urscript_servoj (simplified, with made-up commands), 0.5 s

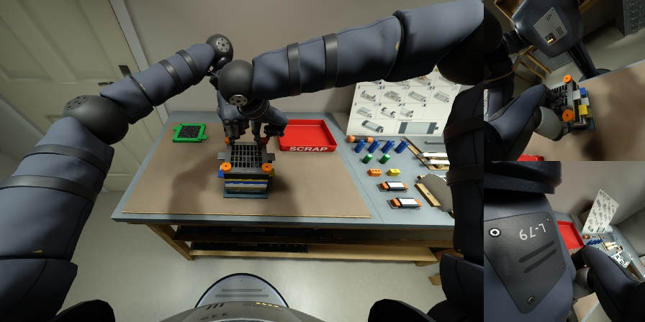R joints 123 14 -110 104 91 -98 131, 499 -66 153, 0 0 -100, 65 -76 0, 8, tips 16 32 124, 16 66 125, 7 44 69, -10 40 61, -21 40 55. L joints 95 12 -80 62 126 -112 -99, 502 35 154, 0 0 -100, 94 34 0, 11, tips 15 -28 124, 15 -64 125, 6 -43 74, -10 -40 65, -21 -39 59. Torso joints 617. Base. Head 0 48. Camera 129 0 467, 67 0 -74, 0 -100 0
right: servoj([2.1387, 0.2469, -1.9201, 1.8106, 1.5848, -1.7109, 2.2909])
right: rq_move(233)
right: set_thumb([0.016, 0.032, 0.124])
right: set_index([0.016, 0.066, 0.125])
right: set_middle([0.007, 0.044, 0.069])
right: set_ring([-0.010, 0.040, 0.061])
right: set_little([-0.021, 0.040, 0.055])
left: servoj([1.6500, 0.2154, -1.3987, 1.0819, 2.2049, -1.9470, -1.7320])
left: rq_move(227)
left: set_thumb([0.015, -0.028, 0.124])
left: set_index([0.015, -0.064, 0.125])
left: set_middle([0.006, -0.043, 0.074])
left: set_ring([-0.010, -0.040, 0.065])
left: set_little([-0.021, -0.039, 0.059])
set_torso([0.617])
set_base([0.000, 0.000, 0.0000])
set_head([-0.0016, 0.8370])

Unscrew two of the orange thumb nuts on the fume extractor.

right: servoj([2.1460, 0.4326, -1.8929, 2.0029, 1.3809, -1.4567, 1.8389])
right: rq_move(255)
right: set_thumb([0.016, 0.042, 0.120])
right: set_index([0.017, 0.052, 0.121])
right: set_middle([0.007, 0.044, 0.064])
right: set_ring([-0.010, 0.041, 0.057])
right: set_little([-0.021, 0.041, 0.052])
left: servoj([1.6592, 0.4177, -1.4153, 1.3323, 2.2206, -1.5754, -1.2364])
left: rq_move(255)
left: set_thumb([0.016, -0.041, 0.120])
left: set_index([0.017, -0.050, 0.121])
left: set_middle([0.006, -0.044, 0.068])
left: set_ring([-0.010, -0.040, 0.059])
left: set_little([-0.021, -0.039, 0.054])
set_torso([0.615])
set_base([0.000, 0.000, -0.0001])
set_head([-0.0026, 0.8369])
